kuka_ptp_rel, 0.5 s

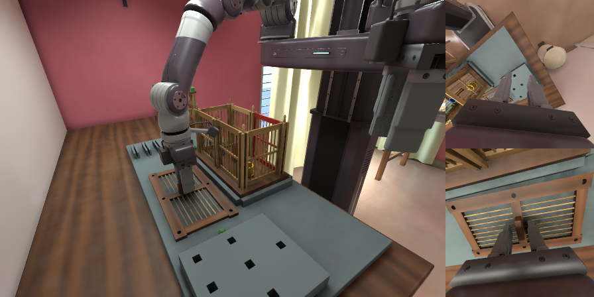R joints -22 83 8 53 2 38 21, 517 -4 827, -5 0 -100, 2 100 0, 34. L joints 26 23 22 112 0 23 -72, 367 341 1045, 1 0 -100, 71 71 0, 34. Torso joints 849. Base. Camera 650 434 1137, -45 -79 -43, -86 51 -3

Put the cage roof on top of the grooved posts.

R: PTP_REL {A1 -0.10, A2 0.39, A3 0.22, A4 -0.21, A5 -0.18, A6 -0.76, A7 0.73}
R: GRIP(0.0)
